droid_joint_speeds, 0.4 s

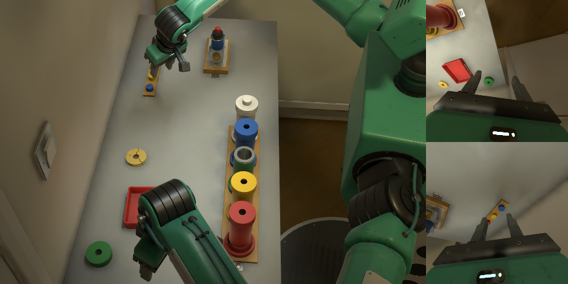R joints 106 36 -111 96 -98 79 -85, 675 -217 118, 28 -20 -94, 57 82 0, 44. L joints 120 79 -105 121 98 -91 28, 474 399 210, 17 -4 -99, 25 97 0, 71. Torso joints 543. Camera 267 815 1085, 15 -63 -76, -97 -24 1

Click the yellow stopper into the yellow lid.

[-0.19, 0.06, -0.03, -0.43, -0.06, -0.21, -0.42, 0.60, 0.00, 0.00, 0.00, 0.00, 0.00, 0.00, 0.00, 0.36, 0.000]
